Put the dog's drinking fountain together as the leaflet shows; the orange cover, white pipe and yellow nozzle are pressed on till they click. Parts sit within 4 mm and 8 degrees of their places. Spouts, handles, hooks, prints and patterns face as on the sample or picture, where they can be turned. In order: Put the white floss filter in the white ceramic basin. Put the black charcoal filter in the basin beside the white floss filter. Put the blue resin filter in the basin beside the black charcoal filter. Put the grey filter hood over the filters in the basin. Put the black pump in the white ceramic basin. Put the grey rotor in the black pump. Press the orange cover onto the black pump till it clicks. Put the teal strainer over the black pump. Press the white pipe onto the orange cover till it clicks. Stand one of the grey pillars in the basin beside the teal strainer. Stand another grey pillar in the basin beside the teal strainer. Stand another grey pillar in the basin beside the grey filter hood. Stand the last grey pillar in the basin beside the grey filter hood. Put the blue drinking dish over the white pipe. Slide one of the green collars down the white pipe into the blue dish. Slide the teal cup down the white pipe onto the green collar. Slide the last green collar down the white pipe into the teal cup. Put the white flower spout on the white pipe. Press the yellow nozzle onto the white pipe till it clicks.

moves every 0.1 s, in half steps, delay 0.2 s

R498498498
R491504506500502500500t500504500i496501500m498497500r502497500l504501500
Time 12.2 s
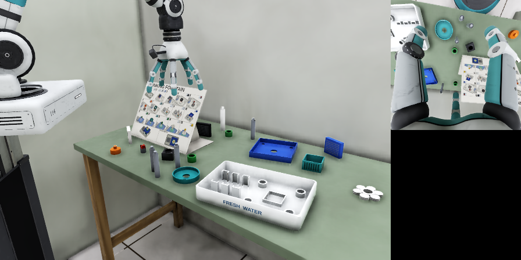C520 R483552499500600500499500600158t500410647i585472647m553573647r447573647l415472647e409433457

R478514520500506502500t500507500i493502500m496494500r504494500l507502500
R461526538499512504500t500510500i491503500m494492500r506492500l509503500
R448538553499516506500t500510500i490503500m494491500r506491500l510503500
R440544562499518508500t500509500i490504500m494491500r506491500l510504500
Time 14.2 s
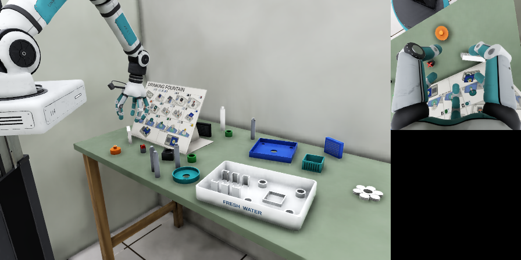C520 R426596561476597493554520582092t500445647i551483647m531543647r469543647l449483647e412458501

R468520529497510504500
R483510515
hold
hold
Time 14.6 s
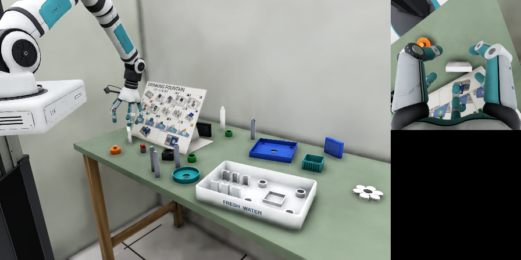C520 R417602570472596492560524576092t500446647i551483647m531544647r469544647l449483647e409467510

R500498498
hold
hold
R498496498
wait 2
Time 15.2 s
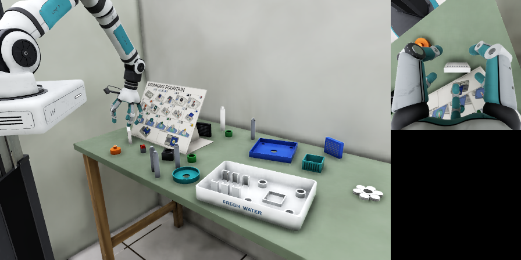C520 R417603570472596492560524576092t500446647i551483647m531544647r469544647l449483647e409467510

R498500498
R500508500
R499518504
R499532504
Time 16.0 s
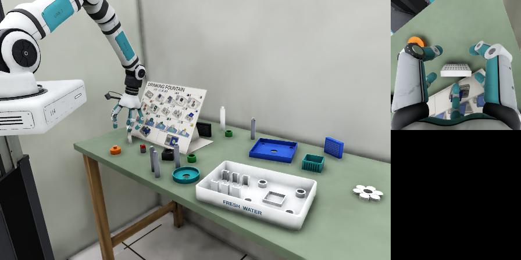C520 R417610571471596492560524576092t500446647i551483647m531544647r469544647l449483647e410472513

hold
hold
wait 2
R498498498t500502500i498501500m499498500r501498500l502501500
Rt500505500i495502500m497495500r503495500l505502500
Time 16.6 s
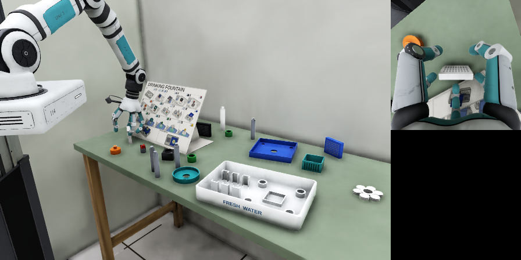C520 R417613571472596492560524576092t500446647i551483647m531544647r469544647l449483647e411475514

Rt500509500i492503500m495493500r505493500l508503500
Rt500503500m499498500r501498500
Rt500508499i489504498m493490498r507490498l511504498
Rt500501500i499500500m499498500r501498500l501500500
Rt500505500i498501500m499500500r503496500
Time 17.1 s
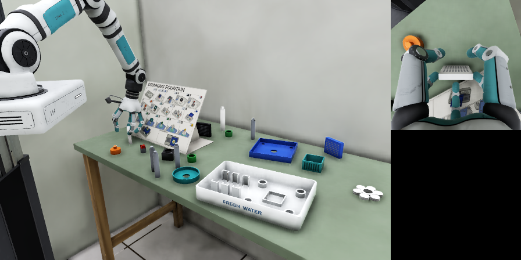C520 R417613571472596492560524576079t500453647i543486647m528538647r472538647l456486647e411475514

Rt500507499i490503498m492490497r506492498l512505497
Rt500518495i475508491m483478491r515480491l527509491
Rt500522491i468510485m478470485r519474485l536512485
R498494498t500495501i508497502m496499500r495507502l502503500
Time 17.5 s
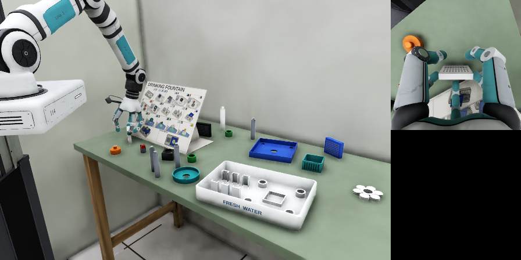C520 R417613571472596492560524576067t500460646i537488646m528536647r477531646l457485647e411475514

R498476498m495501500l500504500
R503456496t500484506m495501501r484522509l498507501
R512438490500502500500m493500500r493509503l501506500
R528434481500506500500r498502501l503506500
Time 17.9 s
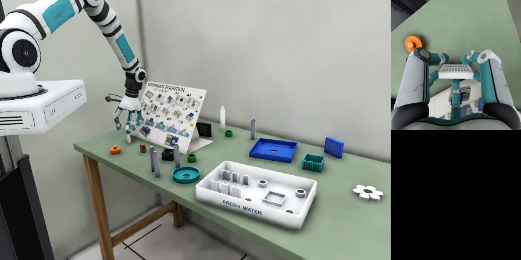C520 R417611571472596492560524576065t500461645i534489645m528536647r478530645l458484647e411474514

R553446465500510500500m493498499r501499500l505505499
R574466451500514500500m494496499
R588480443500516498500m494495498l507504498
R592488442500516498500m494494498l508504498
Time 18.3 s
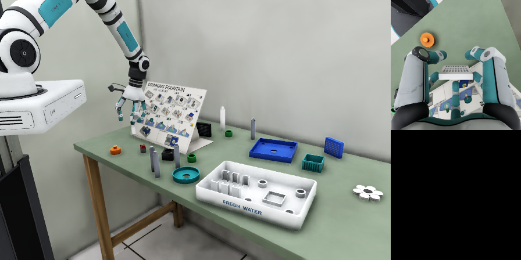C520 R426599566471596494564524573072t500458647i540487646m526538648r474535647l455487648e412465507

R594490440498516498500m494493498l509504498
R593490438498518498500m493492498l510504498
R591490437500518498500m493492498
R589490435500518498500m492491497l511504497
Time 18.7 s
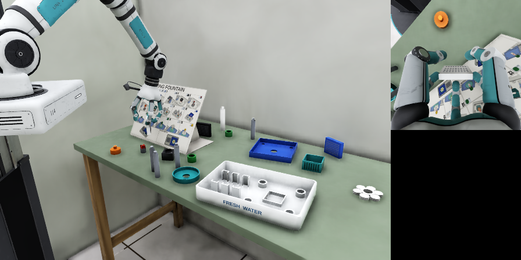C520 R448596552472596498574523563072t500458647i540487646m526538647r475535647l456486647e424461497

R588490433498518498500l511505497
R584490428498518498500m492491497l511505497
R581490423500518498500m491491497l511506497
R576490420500518500500m491491497l512506497
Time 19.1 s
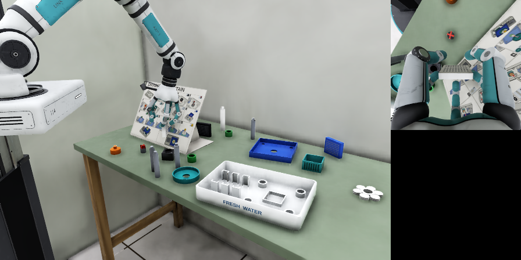C520 R465595540472596502581522554071t500458647i540487646m527537647r475535647l457485647e431461490

R572490416500518500500m490490496l512507496
R569490413500518498500l513507496
R564488408500518498500m489490496
R558488405500518500500l513508496
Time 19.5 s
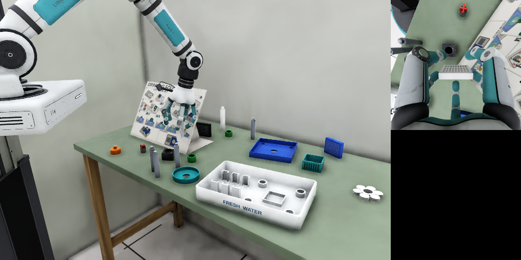C520 R484593520473596506589522541071t500458647i540487646m527536647r475535647l457485647e440460477

R554490402500518500500m488490496l514508496
R551490401498518500500
R547490399498518500500m487489496
R545490398500516500500m487489495l515509495
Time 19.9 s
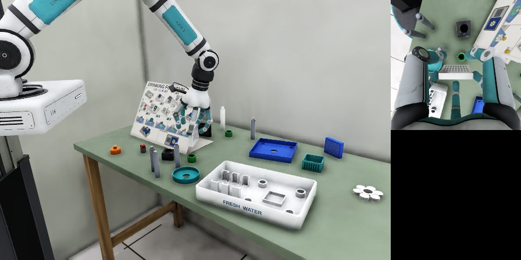C520 R495591502474596510593522530071t500458647i540487646m527536647r475535647l457485647e444459469

R543490396500516500500
R543492396500518502500m486489495l516509495
R543496398500518502500m486488495l516510495
R540504404500516502500m485488495
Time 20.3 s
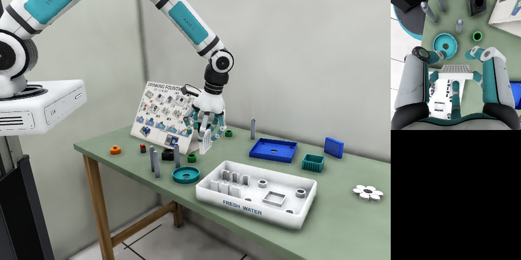C520 R506589478475596514596523516071t500458647i540487646m527536647r475535647l458485647e449459454

R530526424500512500500l517510495
R520550449500508500500m485488494l517511494
R511552474m485487494
R504538491m484487494l518511494
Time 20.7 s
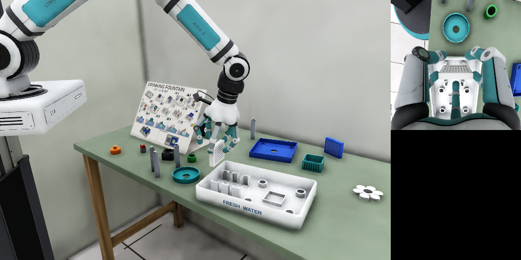C520 R513595461475595517597524507071t500458647i540487646m527536647r475535647l458485647e455465446

R498518498
Rm484486494l519511494
Rm483486494
Rl520512494
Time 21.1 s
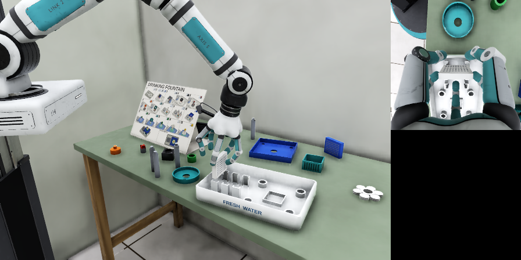C520 R514601460475595516597524507071t500458647i540487646m527536647r475535647l457486647e457469445

R498498500m483485493l520512493
R500502502498500498500
R500508502497500495500m482485493l521513493
R498516500m482484493
R498518500l521513492
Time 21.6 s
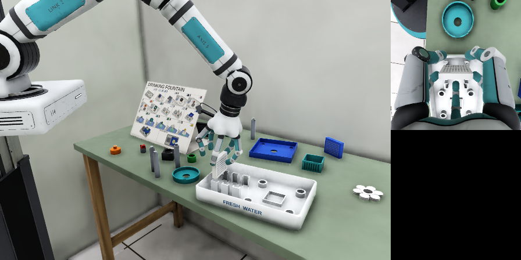C520 R514601461476596516597524507071t500458647i540487646m527536647r475535647l457486647e457469446

R498512498l522513492
Rm481483493
Rm481483492
Rl523513492
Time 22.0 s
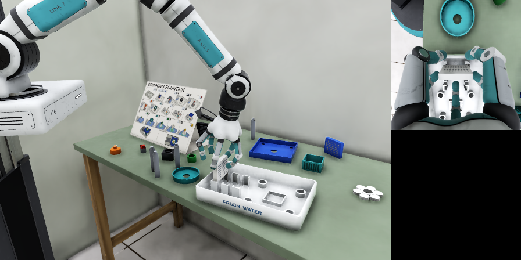C520 R514604461477596515597522506071t500458647i540487646m527536647r475535647l457486647e458471446

Rl523514491
Rl524514491
Rm480482491
hold
Rl524514490
Rm479481491l525514490
Rm479481491
Rm479481490l525515490
R496506497m478480490
R496520497l526515489
R498530500
R500528500m478479489
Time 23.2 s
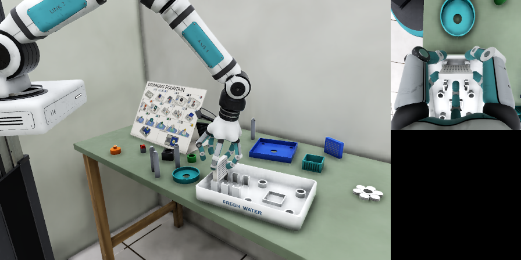C520 R514605461477596515597522506071t500458647i540487646m527536647r475535647l458486647e458471446

R498520498l527515489
Rm477479489
R498500498l527516489
Rm477479488l528516488
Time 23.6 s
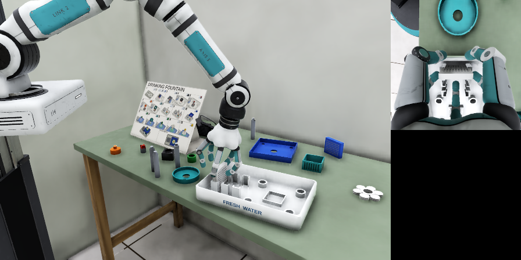C520 R514611461477596515597523507071t500458647i540487646m527536647r475535647l458486647e460475446

Rm476478488
hold
Rt500487500i512496500m508510500r493509500l488496500
Rm508511501l487496501
Rm509512501r494509500l486496501
Rm507510500l488496500
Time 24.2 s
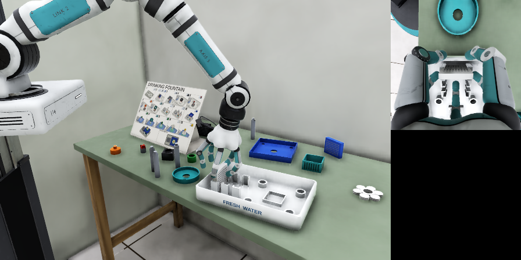C520 R514611461477596515597522506074t500456647i542486646m527536647r474536647l457486647e460475446

Rm501502499l498499499
Rm498498499l502501499
Rl504501500
Rm498497500l503501500
